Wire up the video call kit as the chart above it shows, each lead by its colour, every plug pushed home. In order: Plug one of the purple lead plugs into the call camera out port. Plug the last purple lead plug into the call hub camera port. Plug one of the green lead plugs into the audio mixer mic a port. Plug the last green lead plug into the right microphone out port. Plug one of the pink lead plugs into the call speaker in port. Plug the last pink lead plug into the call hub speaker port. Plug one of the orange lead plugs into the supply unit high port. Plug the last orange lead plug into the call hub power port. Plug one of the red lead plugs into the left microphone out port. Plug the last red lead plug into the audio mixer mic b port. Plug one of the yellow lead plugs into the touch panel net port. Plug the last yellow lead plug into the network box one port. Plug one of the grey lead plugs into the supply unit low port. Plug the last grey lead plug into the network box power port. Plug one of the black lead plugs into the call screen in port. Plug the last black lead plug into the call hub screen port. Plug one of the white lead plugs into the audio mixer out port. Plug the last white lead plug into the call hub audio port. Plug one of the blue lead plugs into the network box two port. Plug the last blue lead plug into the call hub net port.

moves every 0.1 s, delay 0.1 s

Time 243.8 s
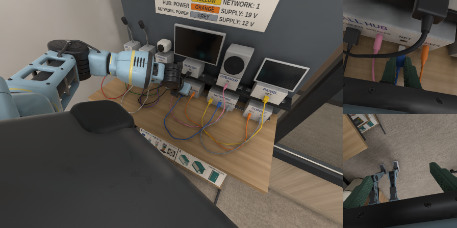C550 R605554240500600501570500428110e612514163 L519621388530583547585500447015e430554351 E544550

L504499507
L504500507
L503500505
hold
hold
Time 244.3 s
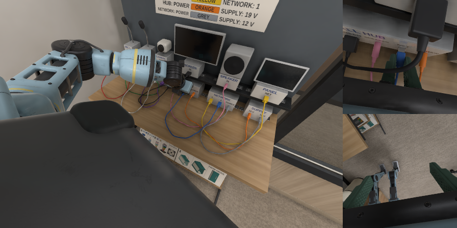C550 R605554240500600501570500428110e612514164 L521620391530583547585499447015e432554351 E544550

L503501506501500500500
L505501510502500500500
L507501512502500499500
L508501514503500498500
L506501511
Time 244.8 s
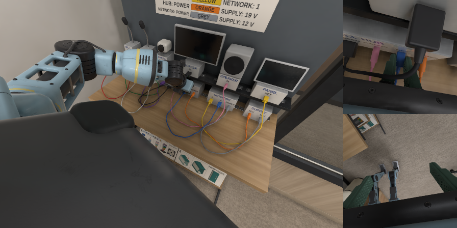C549 R605554240501600501570500428110e612514164 L522620393530582548585500447015e434554352 E544550

hold
hold
L502500504500500500500
L498500499499500500500
L498500498
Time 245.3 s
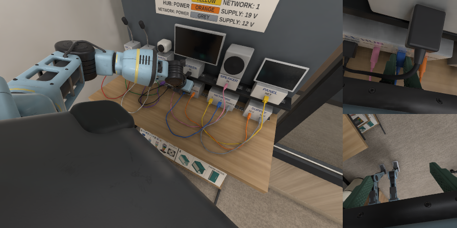C550 R605554240500600501570500428110e612514163 L521620392530583548585500447015e433554351 E544550

hold
L499500498
hold
L499500498499500501510
L499500498499500501507
